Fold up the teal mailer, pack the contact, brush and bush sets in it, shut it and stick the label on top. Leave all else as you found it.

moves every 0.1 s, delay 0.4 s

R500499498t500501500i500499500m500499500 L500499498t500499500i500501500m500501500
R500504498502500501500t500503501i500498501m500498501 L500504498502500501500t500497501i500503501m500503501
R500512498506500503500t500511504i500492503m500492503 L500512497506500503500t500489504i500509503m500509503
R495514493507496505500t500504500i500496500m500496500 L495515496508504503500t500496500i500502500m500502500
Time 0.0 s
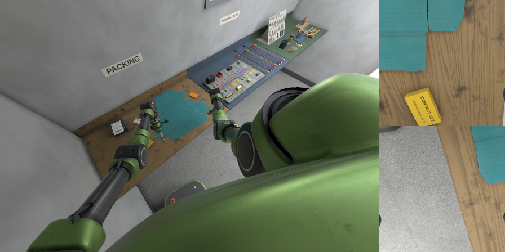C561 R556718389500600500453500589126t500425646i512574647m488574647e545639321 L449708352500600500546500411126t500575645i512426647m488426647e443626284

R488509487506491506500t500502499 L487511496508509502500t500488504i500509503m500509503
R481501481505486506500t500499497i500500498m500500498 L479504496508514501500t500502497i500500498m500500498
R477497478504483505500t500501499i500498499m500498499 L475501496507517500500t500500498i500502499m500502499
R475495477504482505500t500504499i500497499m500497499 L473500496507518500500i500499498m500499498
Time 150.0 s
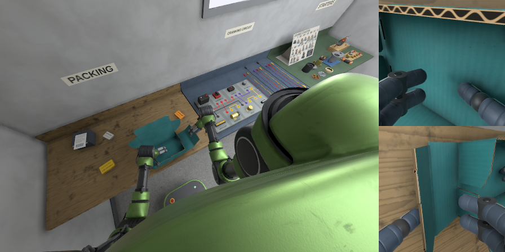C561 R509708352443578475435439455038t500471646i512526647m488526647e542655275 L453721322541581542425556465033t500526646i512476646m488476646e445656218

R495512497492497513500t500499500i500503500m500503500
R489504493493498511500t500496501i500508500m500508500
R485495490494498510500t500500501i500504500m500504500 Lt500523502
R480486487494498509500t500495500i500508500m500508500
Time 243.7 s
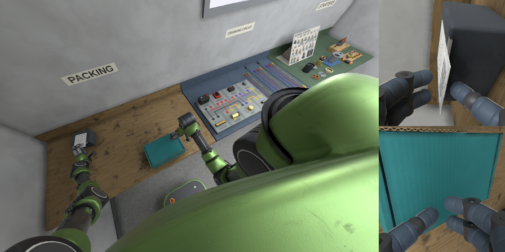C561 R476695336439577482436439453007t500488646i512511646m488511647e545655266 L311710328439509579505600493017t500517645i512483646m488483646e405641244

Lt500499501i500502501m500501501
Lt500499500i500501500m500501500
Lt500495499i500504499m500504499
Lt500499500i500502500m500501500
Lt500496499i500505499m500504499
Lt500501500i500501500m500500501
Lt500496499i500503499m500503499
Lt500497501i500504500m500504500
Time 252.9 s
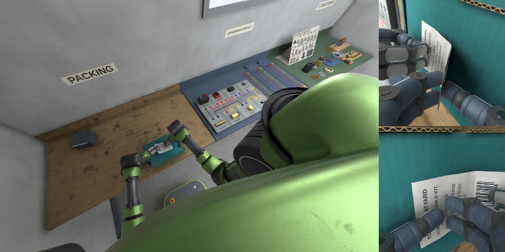C561 R464707331445582483432444453000t500494643i512511646m488511647e542656270 L447703321548558566446579470000t500506645i512494646m488493646e448655205

Rt500485506 L501499500t500496498i500504498m500504498
R500506498t500483506 L501498500t500499500i500501500m500501500
R500508498t500483506 L502497500t500502500i500498500m500499500
R500509498t500482506 L502497501t500503500i500497500m500497500
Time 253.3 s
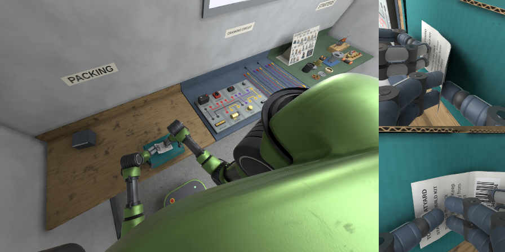C561 R464707331445581483432444453001t500494643i512511646m488511647e542656270 L447703321548558566446579470000t500506645i512494646m488493646e448655205

Rt500480506 L502497501t500501500i500499500m500499500
Rt500479507 L502498501t500502500i500498500m500498500
R499509498t500477507 L502497501t500509500i500491500m500492500
Rt500476508 L502497501t500513500i500490500m500491500
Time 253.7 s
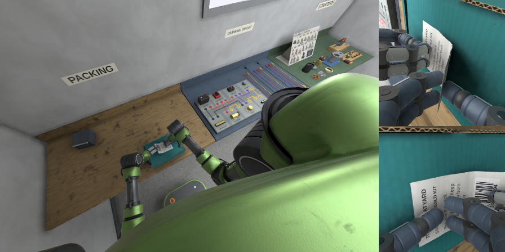C561 R464707331444581483432444453001t500493643i512511646m488511647e542656270 L447702321548558566446579470000t500507645i512494646m488492646e448655205

Rt500474508 L502497501t500513500
Rt500473508 Lt500510500i500495500
Rt500472508
Rt500470508
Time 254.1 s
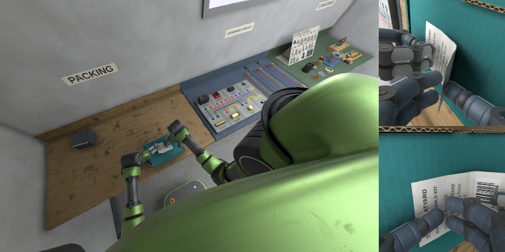C561 R464707331444581483432444453001t500494643i512511646m488511647e542656270 L448701321548558566446579470004t500511645i512491646m488489646e448655206

Rt500469508 L498501499t500501500
Rt500468508 L495501498t500499501
Rt500467508 L492501496t500497501
R500510498t500466508 L489500494t500496500
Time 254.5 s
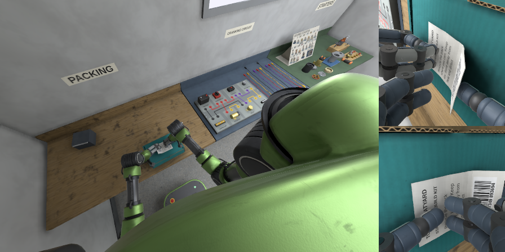C561 R464707331444581483432444453001t500493643i512511646m488511647e542656270 L448701322548558566446579471025t500524645i512482646m488482646e448655206

Rt500466507 L486499493t500495499
Rt500465507 L482498491t500494499
L477497488
Rt500463507 L472497485t500494498
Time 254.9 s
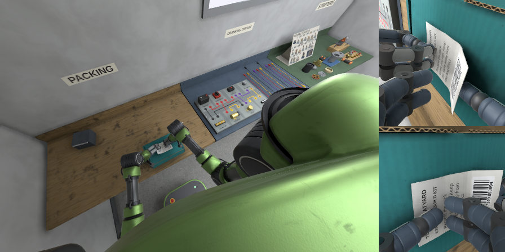C561 R464706331444581483432443453002t500493644i512511646m488511647e542656270 L447701321549558566446579471027t500525646i512482646m488482646e448655206

L474496485
Rt500462507 L481496489t500495497
L488496493500499501500
Lt500501500
